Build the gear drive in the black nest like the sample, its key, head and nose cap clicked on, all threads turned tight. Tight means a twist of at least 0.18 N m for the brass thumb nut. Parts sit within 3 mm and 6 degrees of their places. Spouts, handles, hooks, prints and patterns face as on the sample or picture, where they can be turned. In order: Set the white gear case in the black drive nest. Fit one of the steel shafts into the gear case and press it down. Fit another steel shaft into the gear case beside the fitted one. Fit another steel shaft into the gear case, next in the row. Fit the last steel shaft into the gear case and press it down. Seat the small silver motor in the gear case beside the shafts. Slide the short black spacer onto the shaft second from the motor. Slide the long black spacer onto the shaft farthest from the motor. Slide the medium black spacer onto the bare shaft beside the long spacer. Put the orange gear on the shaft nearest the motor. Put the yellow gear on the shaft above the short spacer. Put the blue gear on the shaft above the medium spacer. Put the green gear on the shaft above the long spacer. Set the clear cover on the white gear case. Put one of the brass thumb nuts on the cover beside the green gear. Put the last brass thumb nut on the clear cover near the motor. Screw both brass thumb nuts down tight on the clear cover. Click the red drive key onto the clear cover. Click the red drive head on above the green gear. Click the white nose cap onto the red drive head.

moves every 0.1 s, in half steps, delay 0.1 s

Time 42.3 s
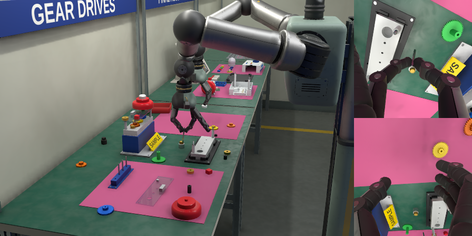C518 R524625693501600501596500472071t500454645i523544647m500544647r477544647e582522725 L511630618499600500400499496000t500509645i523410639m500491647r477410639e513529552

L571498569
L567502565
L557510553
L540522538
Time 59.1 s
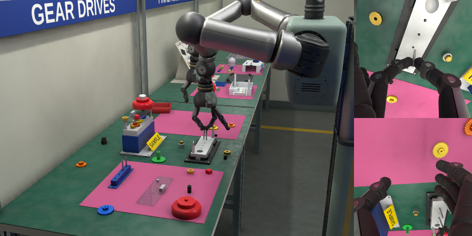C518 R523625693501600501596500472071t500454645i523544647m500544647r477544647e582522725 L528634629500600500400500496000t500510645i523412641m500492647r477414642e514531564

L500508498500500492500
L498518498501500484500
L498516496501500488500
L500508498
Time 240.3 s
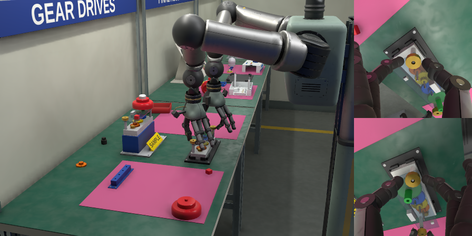C518 R538638644501600500592500462029t500475645i523586641m500522646r477592638e559529703 L515637605500600501428500570028t500524645i523412641m500478646r477412641e511532539

R502500500500398500500i500513492 L502500500500398500500i500494496m500499500r500493495
R502498500500436500500i500509493r500507494 L502498500500438500500i500496497r500490492
Ri500507494r500507494 L502498500500478500500i500490492
Lr500493494
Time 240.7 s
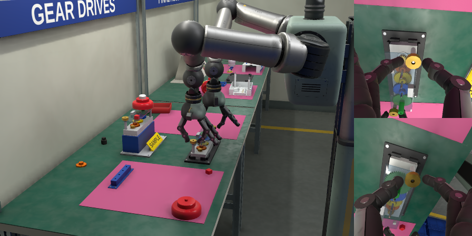C518 R538638644501600501599499510029t500475645i523599632m500523646r477598633e559526702 L515637605500600501404500528029t500524645i523406637m500477646r477403635e511535538

Ri500504497r500504496 Lr500494494
Rt500501500m500499500r500502498 Lt500498500i500494495m500501500
R502498498500502500500t500505500m500496500 L502498500500504500500t500495500m500505500
R502498498500506500500 L502498500500506500500
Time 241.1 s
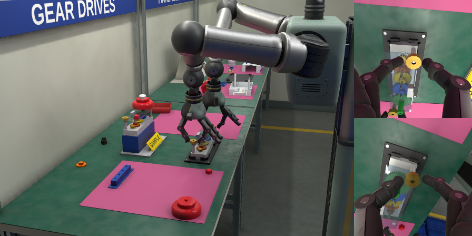C518 R538638644501600501600499509027t500476645i523603629m500522646r477600632e559526702 L515637605500600501404500529027t500523645i523399630m500478646r477402633e511535538

R502498500500508500500t500505500m500496500 L502498500500506500500t500498500m500505500
R502500500500506500500t500499500m500496500 L502498500500508500500m500501500
R502500500500506500500t500502499m500497499 L502498500500508502500t500495498i500501501m500506498r500497497
R502498500500510500500t500505498i500498502m500493497r500501499 L502498500500510502500t500492497i500504504m500511496r500500499
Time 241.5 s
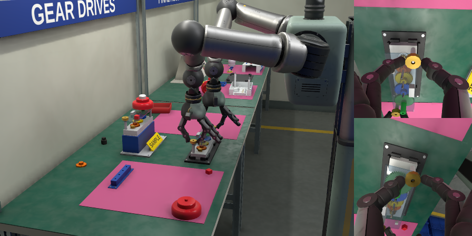C518 R538638644501600500600499504023t500478645i523603629m500519646r477600632e559527702 L515637605500600501406499534023t500521645i523397629m500480647r477402633e511535538

R502498500500528502500t500509497i500494505m500489496r500497502 L502500500500526500500t500491497i500507506m500513495r500503503e500492504
R502498500500550502500t500509497i500492506m500489496r500494505 L502498500500548500500i500507506r500505504
R502498500500576500500i500493506r500493505 L502498500500576500500t500491497i500506505m500512496r500505503
R502498500500598500500i500494505m500489497r500495503e500516506 L502498498500600500500i500507505r500505503
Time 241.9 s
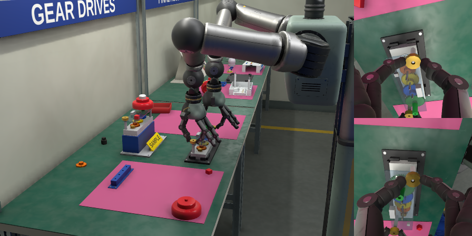C518 R538638644501600500595500468020t500480644i523596635m500518646r477593637e559529703 L515637605500600501424500565020t500520645i523404635m500482646r477407637e511533539

R500498500500608500500i500493505r500497502 L502498498500608500500i500506504r500504502e504478508
R500498500500610500500i500494504m500489496r500494504 L502498498500610500500r500506504
R502498500500612500500r500493504 L502498500500610500500i500505503r500507504
R502498500500610500500t500508498i500496502m500488496r500495503e500516506 L502498500500610502500i500505503r500507504e507474514
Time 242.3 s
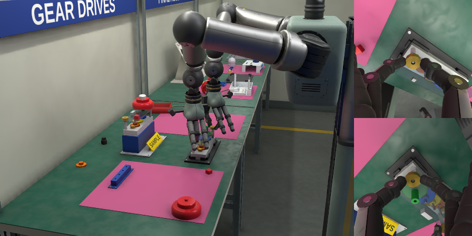C518 R538638644501600500541500409019t500480644i523589640m500518646r477587641e559533705 L515637605501600500496500600020t500520645i523411640m500482646r477414642e512528541

R502498500500610502500i500496503 L502498500502610502500i500506503r500503502
R502498500500602502500i500495503r500497501 L502498500500602500500r500503501
R502498498500562500500 L502498500500562500500i500504502
R500498500500524500500i500501499r500497501 L502498500500524500500i500504502r500501500
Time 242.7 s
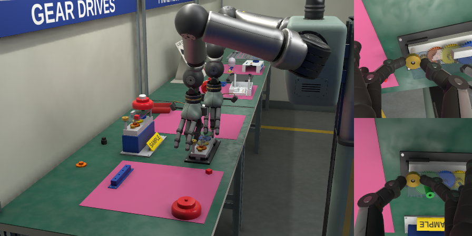C518 R538638644500600500474500404019t500481645i523584643m500518646r477582643e559536706 L515637605500600500561500580020t500520645i523417643m500482646r477419644e514524543

R500498498500504500500i500500499r500496502 Li500505502r500503501
R502498498i500499500
Rt500506498m500491497 Lt500494498i500501501m500509497r500502501
R502498500500496500500t500502499i500501500m500497499r500501499 L502498500500496500500t500498499i500498499m500503499r500499500
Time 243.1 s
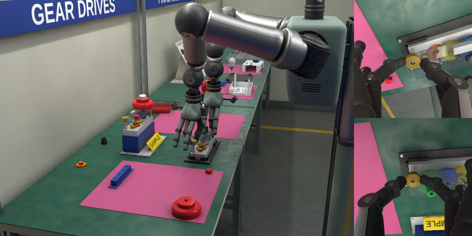C518 R538638644500600500472500404019t500480645i523583643m500518646r477579645e559536706 L515637605500600500562500578020t500520645i523421645m500482646r477422645e514524543

R502498500500490500500t500499500m500501500r500503499 L502498500500490500500t500501500m500499500r500498499
R502498498500466500500 L502498498500466500500
R502498498500440500500t500499500m500501500e498488492 L502498498500440500500t500501500
R502498498500416500500t500499500 L502498500500416500500t500501500i500499500m500499500
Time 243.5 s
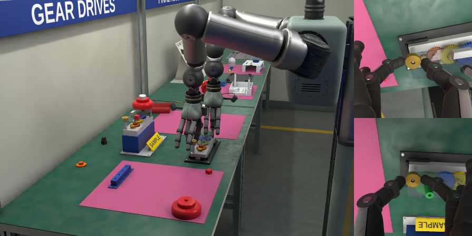C518 R538638644500600500497500400023t500478645i523585642m500520646r477582644e559534706 L515637605500600500540500592024t500522645i523420644m500480646r477420644e513525542

R502500500500400500500t500498500m500502500 L502498500500400500500t500502500m500498500
R502500500500392500500m500502500e500482492 L502498500500392500500e496520492
R504498500500390500500t500498500i500502499r500502498 L502500500500390500500t500502500i500491495r500490495
R504498500500392500500i500510494r500510494 L502498500500392502500i500487492m500499500r500486492
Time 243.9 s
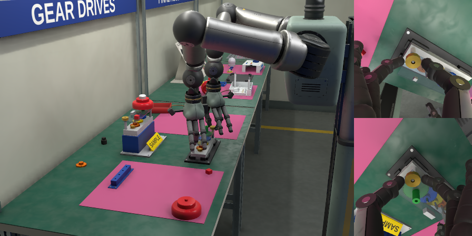C518 R538638644501600500569500428027t500477645i523585642m500522646r477582644e559531704 L515637605500600500463500593027t500523645i523417643m500478646r477418643e512530540

R502500500500390500500i500510493m500501500r500512492e500480490 L502498500500390500500i500484489m500499500r500486492e494522494
R502500500500392500500i500509494r500513491 L502500500500392500500t500501500i500488491r500488491
R502498500500398500500i500508494r500511491 L502498500500398500500i500491493r500491493
R504498500500436500500i500508494r500509493 L502498500500436500500i500494495r500493494
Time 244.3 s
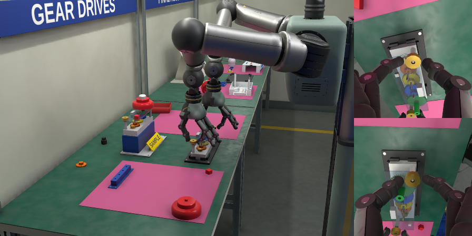C518 R538638644501600500600499500029t500476645i523596635m500522646r477596634e558527702 L515637605500600501407500538029t500524645i523401632m500477647r477402633e511535538

R502498500500478500500i500506495 L502498500500478500500
hold
Rr500502499
Rt500502500m500499500 Lt500498500m500502500
R502498500500502502500t500505500i500501499m500495500 L502500500500502500500t500495500m500505500
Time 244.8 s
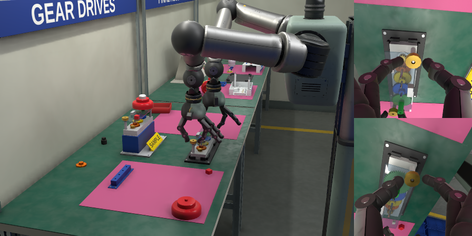C518 R538638644501600500600499510029t500476645i523602630m500522646r477602629e558526702 L515637605500600501404500528029t500524645i523398629m500477647r477398629e511535538

R502498500500506502500 L502500500500506500500
R502498500500508500500t500505500m500495500 L504498500500508500500t500495500m500505500
R504500500500506500500t500502499m500499499 L504498498500508500500t500501500m500505500
R504500500500506500500t500504498i500500499m500494498r500499501 L502498498500506500500t500497499m500504499r500501501
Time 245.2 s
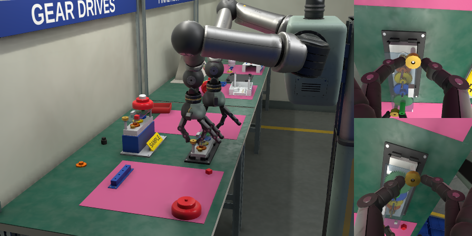C518 R538638644500600500600500506023t500479645i523601630m500520647r477603629e559527702 L515637605500600501405500532022t500521645i523398629m500481647r477398629e511535538

R502498500500510500500t500507497i500497502m500489496r500496504 L502498500500510500500t500494498i500504504m500509497r500504504
R502498502500528500500t500509497i500494505m500487496r500493506 L502498500500528500500t500490497i500506505m500512495r500506505e502490508
R502498500500550500500i500494505r500493506e500504502 L502498500500550500500i500506505r500506505
R502498500500576500500i500495504r500493505 L502498500500576502500t500490497i500506505m500513495r500506505
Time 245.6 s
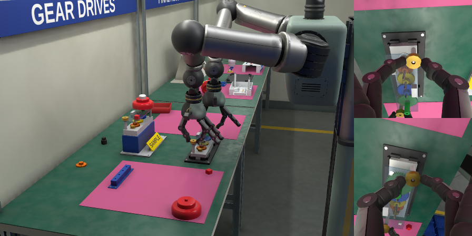C518 R538638644500600500599500490021t500479645i523595636m500518646r477598633e559527703 L515637605500600501412500547020t500521645i523402633m500483646r477402633e511533539

R502498500500598500500t500509497r500493505 L502498500500598502500i500506505r500506505
R502498500500608500500i500497502 L502498498500608500500i500507505r500507505
R502498500500610500500r500493504e498516506 L500498500500608500500e504480508
R502498500500612500500 L500498500500610500500
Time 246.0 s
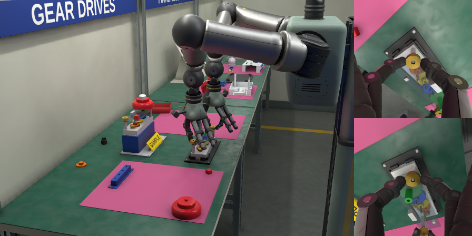C518 R538638643501600500567500425021t500480645i523590639m500518646r477591639e559531704 L515637605500600500467500594020t500520645i523409639m500483646r477409639e512529541

R502498500500608500500i500498501r500494503 L502498500500610500500i500504503r500504502e505478512
R502498500500608500500r500494503 L502498500502610500500i500505503r500504502
R502498500500602500500i500497502r500494503e500514504 L502498500502602500500i500504502r500504502
R502498500500564500500i500496502r500494503 L502498500500564500500i500501500r500505503
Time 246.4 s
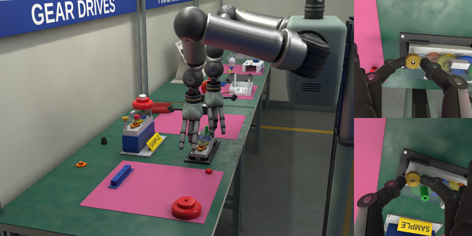C518 R538638644501600500490500400020t500480645i523588641m500518646r477583643e559535706 L515637605501600500547499588020t500520645i523414642m500482646r477414641e513525542

R502498498500522500500 Li500501501r500505503
R502498498 Li500504502r500504502
Ri500497501 Li500503501
Rt500506498i500498501m500491497 Lt500493498i500499499m500510497
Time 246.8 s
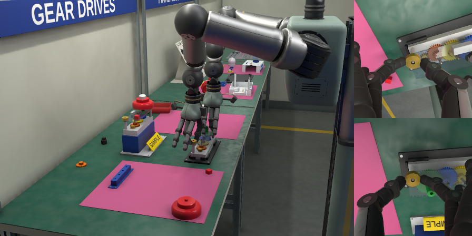C518 R538638644501600500472500404020t500480645i523584643m500518646r477578645e559535706 L515637605501600500562500579020t500520645i523417643m500482646r477419644e513524543

R502498500500496500500t500502499i500500501m500497499 L502498500500498502500t500498499i500496498m500503499r500499500
R502498500500490500500t500499500i500502499m500501500r500501500 L502498500500490500500t500501500m500499500
R502498500502466502500 L502498500500466500500
R502498500502440502500t500499500i500502498m500501500 L502498498500440500500t500501500e498508494
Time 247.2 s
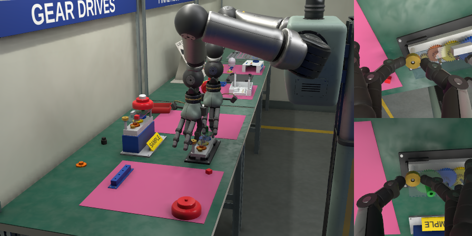C518 R538638644501600500479500402023t500478645i523584643m500520647r477579645e559535706 L515637605500600500556500583022t500521645i523414642m500481647r477418644e513525543

R504498500500416500500t500499500i500503498r500499500 L502498498500416500500t500501500m500500499
R504498500500400498500t500497500i500504498m500502500r500499500e500484494 L502498498500400500500t500504500m500497500
R502498500500394500500t500498500i500506497r500506496 L502500500500394500500t500504500
R502498500500390500500i500510494m500502500r500511494 L502500500500390500500t500504500m500497500
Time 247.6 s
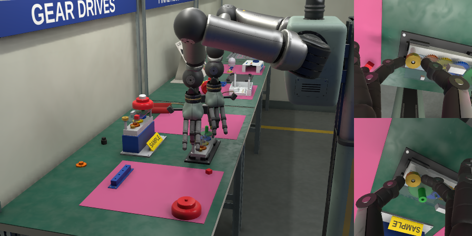C518 R538638644501600500543500410026t500477645i523582644m500521647r477578645e559532705 L515637605500600500494500600026t500523645i523414642m500479647r477418644e512529540

R502500500500390500500t500499500i500509494r500514492e500480490 L502498500500390500500t500501500i500494496r500492495e496520496
R502500500500392500500i500515489m500501500r500513492 L502498500500392500500i500490493m500499500r500487491
R502498500500390500500r500512492 L504498500498390500500i500487491r500488492
R502498500500398500500i500509493r500510492 L504498500498398500500r500489492
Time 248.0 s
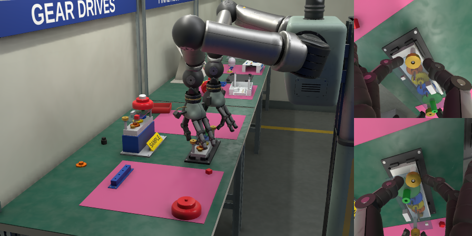C518 R538638644501600500596499472029t500476645i523593637m500522647r477594636e559528703 L515637605500600501422500562030t500525645i523408637m500477647r477410639e511534539

R502498500500438500500e500486494 L502500500500438500500i500493494r500490492
R502498500500480500500i500504496r500503497 L502500500500478500500
R502498500500496500500r500502498 L502498500r500495496
Li500496496
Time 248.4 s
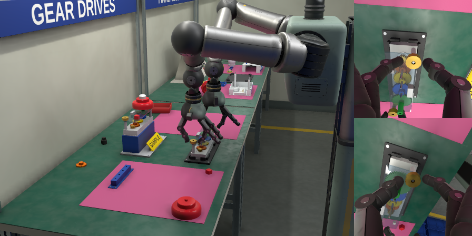C518 R538638644501600501599499510029t500476645i523598633m500523647r477599633e559526702 L515637605500600500404500527030t500525645i523401633m500477647r477399631e511535538

Ri500505496 Lr500499499
Rt500502500m500498500r500504496 Lt500498500m500502500
R502500498500504500500t500505500m500495500 L502498500500504500500t500495500m500505500
R502500498500506500500i500503497m500495500 L502498500500506502500t500495500m500505500
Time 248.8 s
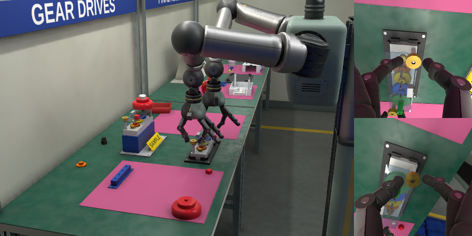C518 R538638644501600500599499510028t500476645i523600631m500522647r477598633e559526702 L515637605500600500404500528029t500524645i523401633m500478647r477398630e511535538

R502498500500506502500t500505500m500495500 L502498500500508502500t500495500m500505500
R502498500500508502500t500501500m500495500 L504500500500508500500t500495500m500505500
R502498500500508500500t500503499i500502498m500495498r500504496 L504500500500506500500t500498499m500503499
R502498500500510500500t500506498i500500499m500490496r500502498 L502498498500510500500t500495498i500498498m500508497r500503502e500496500
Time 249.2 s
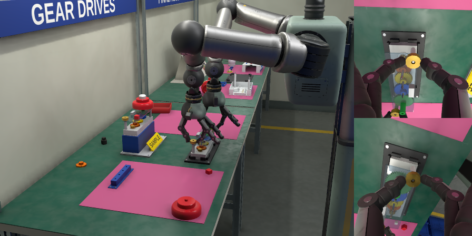C518 R538638644500600500600500504021t500479645i523599632m500518647r477598633e559526702 L515637605500600500406499533021t500521646i523401633m500482647r477398629e511535539

R502498500500526500500t500509497i500497503m500487495r500498501 L502498498500528500500t500491496i500501501m500512495r500506505e502488506
R502498500500550500500i500494504r500496503 L502500500500550500500i500504503m500512495r500506505
R502498500500578500500t500509497i500494504m500487495r500495503 L502498500500576500500t500490497i500506504m500513496r500506505
R502498500500598500500i500494504r500497502 L502498500500598500500t500491497i500506504r500506505
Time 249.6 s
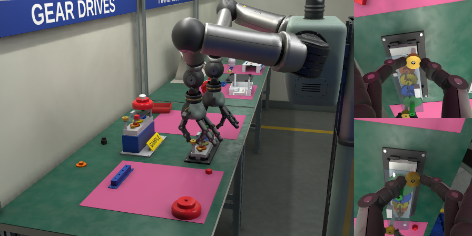C518 R538638644501600500597500477019t500480645i523594636m500517647r477592638e559529703 L515637605500600500419500558019t500520645i523405635m500483646r477403634e511532539

R502498500500608500500i500493504r500499501e500514508 L502498500500608500500i500507504r500507505
R500498500500608500500i500493504 L502498500500608500500i500507504m500513495r500507504
R500498500500608500500i500493504r500502499 L502498498502608500500i500507504r500507504e507476512
R502498500500610500500i500493504 L502498500502608500500i500507504r500507504
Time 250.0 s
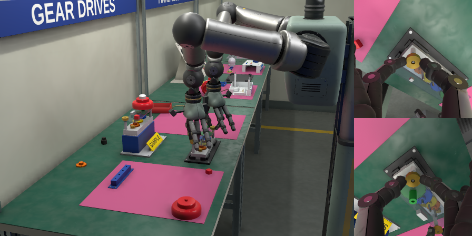C518 R538638644501600500550500413019t500480645i523586641m500518646r477589640e559532705 L515637605500600500486500599019t500520645i523413640m500483646r477411639e512528541

R502496498500610502500i500493503 L502498500500610500500i500507504r500507504
R502498498500600500500e498514500 L502498500500602500500i500506503r500507504
R502498500500564500500 L502498500500564500500r500506503
hold
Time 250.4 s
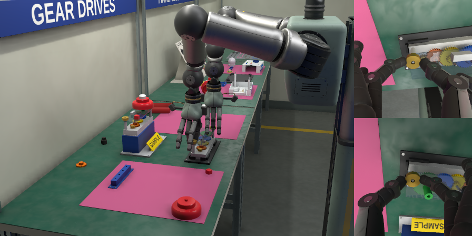C518 R538638644501600500476500403019t500480645i523579644m500517646r477589640e559535706 L515637605500600500559500581019t500520645i523420644m500483646r477419644e513524543

hold
L502498500502500500500
hold
hold
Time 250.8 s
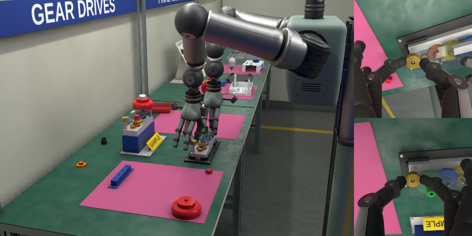C518 R538638644500600500472500404019t500480645i523578644m500517646r477589640e559535706 L515637605500600500562499578019t500520645i523421645m500483646r477421645e513524543

R502496500500498500500t500507498i500499501m500490497 L502498500500496500500t500493498i500501500m500510497
R502498498500490500500t500502499i500499500m500497499 L502498500500490500500t500498499m500503499
R502498498500466500500t500499500i500500499m500501500 L502498500500468500500t500501500i500499500m500499500
R502498498500440500500i500501500 L502498500500440500500i500499500
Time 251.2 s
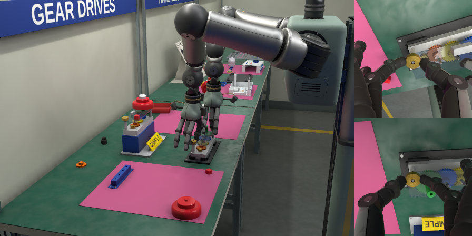C518 R538638644500600500479500402020t500480645i523577645m500518647r477589640e559535706 L515637605501600500557499582021t500520645i523422645m500482647r477421645e513525543

R502498500500416500500t500499500i500501500m500501500 L502498498500416500500t500501500
R502498500500400500500m500501500e500480490 L502500498498400500500t500501500m500500499e496518494
R504498500500394500500t500497500i500501499m500503500r500501499 L502500500498394500500t500503500m500498500
R504498500500390500500t500497500m500504500 L504498500500390500500t500504500m500497500
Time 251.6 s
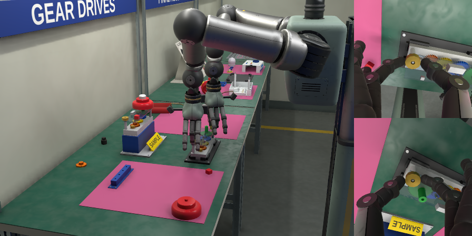C518 R538638644501600500543500410024t500478645i523579644m500520647r477589640e559531705 L515637605500600500494500600024t500522645i523421645m500480647r477421645e512529541

R502498500500390500500m500503500 L504498500500390502500t500502500i500497499m500497500r500497499
R502500500500392500500i500509495r500506496e497480488 L502498500500390500500t500501500i500489494r500489494e496518496
R502500500500390500500i500515492r500509493 L502498500500390500500i500486492r500485491
R502498500500398502500i500518489r500510493 L502500500500400500500i500487492r500486492
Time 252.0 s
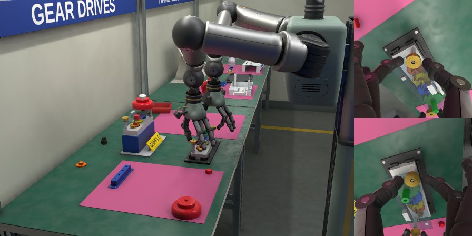C518 R538638644501600500596499472030t500475645i523583642m500523647r477593637e559527703 L515637605500600501421500562029t500524645i523415642m500477647r477416642e511533539

R504498500500438500500i500513491r500505496 L502500500500438500500i500489492r500487491
R502498500500478500500i500509494 L502498500500478500500i500492493r500490493
Ri500506496r500504496 Li500493494
Lr500496497
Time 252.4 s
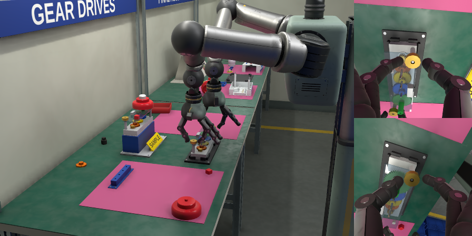C518 R538638644501600500599499511030t500475645i523600631m500523647r477600632e559526702 L515637605500600501404500528029t500524645i523402633m500477647r477400631e511535538

R504498500500502500500t500503500i500501499m500498500 Lt500498500i500496497m500502500
R504498500500504500500t500506500m500494500 L502498500500502500500t500495500m500505500
R502500500500506500500r500504496 L502498500500506500500
R502500500500506500500t500501500m500494500 L502498500500508500500t500495500m500505500
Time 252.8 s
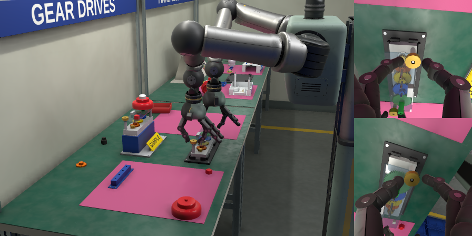C518 R538638644501600500600499509024t500478645i523600632m500520647r477598633e559527702 L515637605500600501404500529025t500522645i523397629m500479647r477398630e511535538

R502498500500508500500t500501499m500498499 L502498500500508500500t500499499m500502499
R502498500500508500500t500505499i500502498m500494498r500504497 L502500500500506500500t500496498i500502501m500507497r500502502
R502500500500510500500t500509497i500499500m500490496r500501499 L502500500500510500500t500493497i500505504m500512495r500506505
R502500500500526500500t500510497i500496503m500487495r500497502 L502498500500528500500t500492497i500506505m500513495
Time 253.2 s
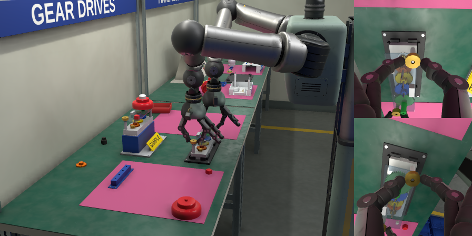C518 R538638644501600500600499503021t500479645i523599632m500518647r477599632e559527703 L515637605500600501406500535022t500520645i523399630m500481646r477398630e511535538

R502498500500550500500i500494504m500487495r500493505e500504500 L502498500500548502500i500506505m500512496r500506505e502486508
R502498500500574500500t500509497i500495503m500487495r500494505 L502498500500568502500i500506505r500506505
R502498500500592502500i500498502r500493505 L502496498500584500500i500506505r500506505
R502498500500600500500r500493504 L502498498500590500500i500507505r500506505
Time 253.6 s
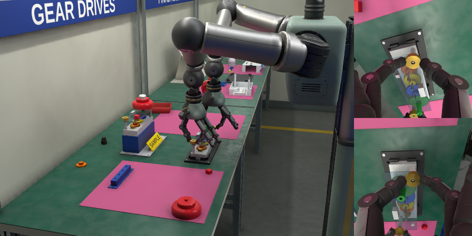C518 R538638644501600500591499459019t500480645i523588640m500517646r477594636e559530704 L515637605500600501429500570020t500520644i523405636m500482646r477406636e511532539

R502498500500604500500i500501499r500494504e498516502 L502498500500590500500
R502498498502606500500r500493504 L502498500500592500500
R502498498500598500500i500498501r500493504 L502498500500586500500t500492498i500504502e504480510
R502498500500560500500i500496502r500495503 L502498500500552500500
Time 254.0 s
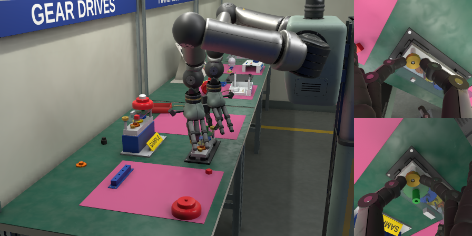C518 R538638643501600501536500407019t500480645i523589640m500517646r477586642e559533705 L515637605500600500490500599020t500520644i523412640m500482646r477412641e512528541

Ri500496503r500496502 L502498500500518500500i500504502r500499499
Ri500496502 Li500505502
hold
Rt500506498i500501500m500490497 Lt500494498m500508497r500498498
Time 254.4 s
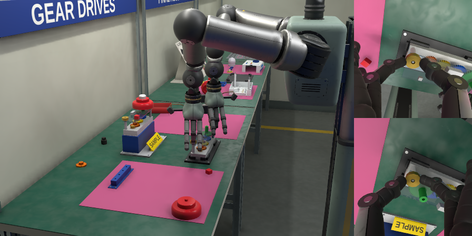C518 R538638644501600501520500402019t500480645i523584643m500517646r477581644e559534705 L515637605500600500505500600019t500519645i523417643m500482646r477415642e513528541

R502498500500498500500t500502499m500497499r500501500 L502498500500498500500t500498499i500498499m500503499r500498499
R502498500500490500500t500499500m500501500 L502498498500490500500t500501500i500496499m500499500
R502498498500466502500 L502498498500466502500i500497499
R502498498500442502500t500499500e500488496 L502500500500442502500t500501500m500499500
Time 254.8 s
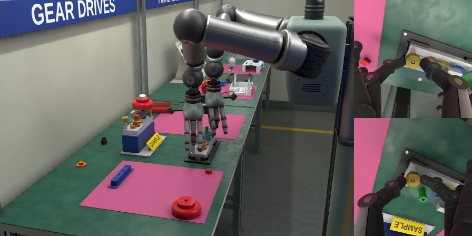C518 R538638644501600500526500404022t500480645i523586642m500519647r477582644e559533705 L515637605500600500498500600022t500521645i523415642m500481646r477414642e512528541

R502500500500420500500t500499500m500500499 L502500500500424500500t500501500m500499500
R502500500500404498500t500497500m500503500 L502500500500414500500t500503500i500499499m500498500r500499499
R502500500500396500500t500497500e500482492 L502500500500410500500e496516496
R502500500500396500500 L502498500500408500500i500495497m500499500r500496497
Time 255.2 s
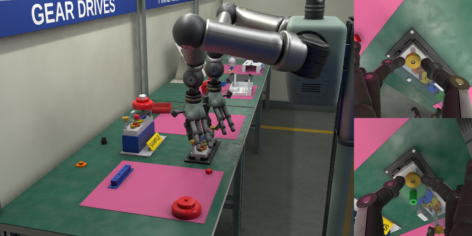C518 R538638644501600500579500439025t500477645i523586642m500521646r477581644e559530704 L515638605500600500442500582026t500523645i523415642m500479646r477414642e511532540

R502498500500398500500i500508495r500509495 L504498500500408500500i500489493m500499500r500494496
R502498500500404500500i500511492m500501500r500510494e500484492 L504500500500416500500i500487491r500488492
R502500500500440500500i500511492r500515489 L502498500500448500500i500489492m500499500
R502500500500478500500i500507494r500511492 L502498500500480500500i500493494r500487490
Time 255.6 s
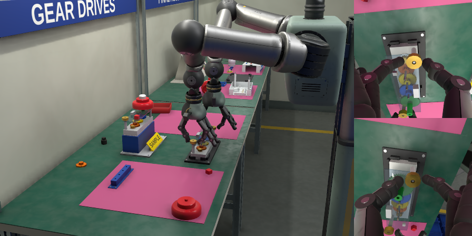C518 R538638644501600500600499506029t500475645i523593637m500522647r477590640e558526702 L515637605500600501405500532028t500524645i523405635m500478646r477410639e511535538

Ri500506495r500510492 Li500495496
Rr500507494 L502500500r500493494
Rt500502500i500505496m500498500r500507494 L502500498500502500500t500499500i500498498m500501500
R502498500500504500500t500505500m500495500 L502498498500504500500t500495500i500499499m500504500
